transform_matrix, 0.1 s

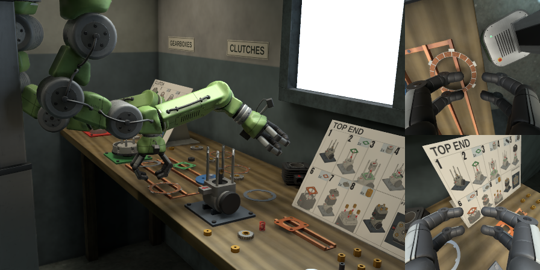R 571 -469 197, 50 -63 -59, -79 -62 0, 28, tips 18 -22 130, 18 22 131, -18 22 131, -18 -22 130. L 366 -83 50, 0 0 -100, -88 48 0, 28, tips 18 22 130, 18 -22 131, -18 -22 131, -18 22 131. Base. Camera -547 -1222 548, 69 68 -23, 70 -71 1
right matrix: 0.362 -0.786 0.501 0.571 -0.465 -0.618 -0.634 -0.469 0.808 -0.004 -0.589 0.197; gripper: 0.028; thumb: 0.018 -0.022 0.130; index: 0.018 0.022 0.131; middle: -0.018 0.022 0.131; ring: -0.018 -0.022 0.130
left matrix: -0.475 -0.880 -0.003 0.366 -0.880 0.475 -0.002 -0.083 0.003 0.002 -1.000 0.050; gripper: 0.028; thumb: 0.018 0.022 0.130; index: 0.018 -0.022 0.131; middle: -0.018 -0.022 0.131; ring: -0.018 0.022 0.131
base: 0.000 0.000 0.000

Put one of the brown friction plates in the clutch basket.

right matrix: 0.362 -0.786 0.501 0.571 -0.465 -0.618 -0.634 -0.469 0.808 -0.004 -0.589 0.196; gripper: 0.027; thumb: 0.018 -0.021 0.130; index: 0.018 0.022 0.130; middle: -0.018 0.022 0.130
left matrix: -0.475 -0.880 -0.003 0.367 -0.880 0.475 -0.001 -0.082 0.003 0.002 -1.000 0.037; index: 0.018 -0.022 0.130; middle: -0.018 -0.022 0.130; ring: -0.018 0.022 0.130
